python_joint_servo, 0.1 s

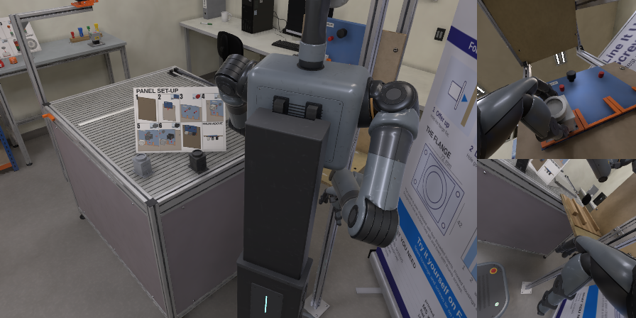R joints -59 13 -34 131 5 -41 -33, 199 -105 942, -1 -1 -100, 77 64 -1, 96, tips 17 -13 122, 29 106 123, 6 107 125, -18 107 121. L joints 28 12 -5 59 -23 55 49, 711 142 1289, 72 -69 0, -1 0 -100, 50, tips 17 -13 124, 26 -79 125, 6 -79 125, -14 -42 57. Torso joints 902. Base. Camera -827 -199 1854, 75 34 -57, 42 -91 0
right.servo_j([-1.031, 0.222, -0.591, 2.285, 0.083, -0.712, -0.574])
right.gripper.move(0.096)
right.move_thumb(0.017, -0.013, 0.122)
right.move_index(0.029, 0.106, 0.123)
right.move_middle(0.006, 0.107, 0.125)
right.move_ring(-0.018, 0.107, 0.121)
left.servo_j([0.481, 0.203, -0.081, 1.027, -0.397, 0.957, 0.858])
left.gripper.move(0.050)
left.move_thumb(0.017, -0.013, 0.124)
left.move_index(0.026, -0.079, 0.125)
left.move_middle(0.006, -0.079, 0.125)
left.move_ring(-0.014, -0.042, 0.057)
torso.move(0.902)
base.move(0.000, 0.000, 0.000)

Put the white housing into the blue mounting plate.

left.servo_j([0.474, 0.206, -0.083, 1.036, -0.401, 0.952, 0.862])
left.gripper.move(0.053)
left.move_thumb(0.017, -0.010, 0.124)
left.move_index(0.026, -0.080, 0.125)
left.move_middle(0.006, -0.081, 0.125)
left.move_ring(-0.013, -0.042, 0.057)
base.move(0.000, 0.000, -0.001)
